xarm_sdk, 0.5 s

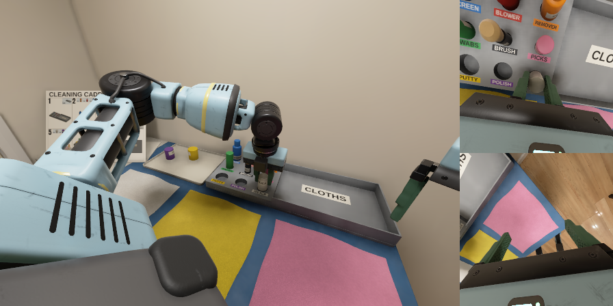R 498 19 203, 0 0 -100, 0 -100 0, 110. L 525 370 65, 19 10 -98, 49 -87 0, 29. Base. Head 55 30. Camera 190 74 408, 50 71 -50, 82 -57 0
right.set_servo_cartesian([498.2, 19.0, 203.4, -180.0, -0.1, 0.0])
right.set_gripper_position(850)
left.set_servo_cartesian([524.6, 369.8, 64.5, 179.9, -12.2, 29.2])
left.set_gripper_position(224)
base.move(0.0, 0.0, 0.0)
head.move(55.1, 29.9)

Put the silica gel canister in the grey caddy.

left.set_servo_cartesian([524.6, 369.9, 54.8, 179.9, -12.2, 29.2])
left.set_gripper_position(197)
head.move(55.0, 29.9)
